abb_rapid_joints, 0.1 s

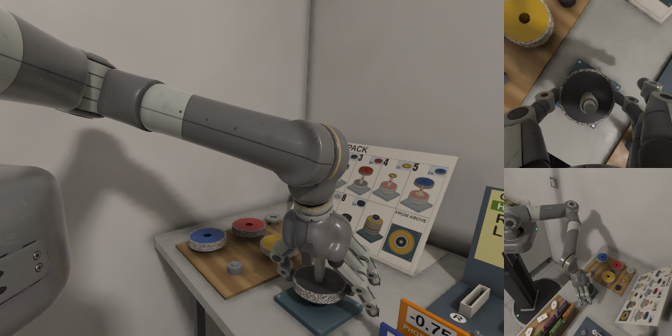R joints -29 93 -72 124 100 91 -31, 512 -249 53, 38 -8 -92, -15 -99 3, 91, tips 0 -60 176, 30 94 176, 0 55 178, -30 95 176. Torso joints 910. Base. Camera 10 -256 374, 94 26 -21, 27 -96 1
MoveAbsJ [-29.3,92.9,-71.9,124.4,99.7,90.6,-31.1], vmax, fine, tool0;
g_MoveTo 91.0;
Set_thumb [0.0,-59.6,176.0];
Set_index [30.3,94.4,176.4];
Set_middle [0.0,54.8,178.1];
Set_ring [-30.3,94.7,176.1];
Set_torso [910.1];
Set_base [0.0,0.0,0.0];

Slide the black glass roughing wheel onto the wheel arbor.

MoveAbsJ [-29.4,93.5,-71.3,124.2,100.6,90.2,-31.0], vmax, fine, tool0;
g_MoveTo 75.9;
Set_thumb [0.0,-28.0,172.0];
Set_index [30.3,94.9,176.5];
Set_middle [0.0,8.9,167.2];
Set_ring [-30.3,94.3,176.2];
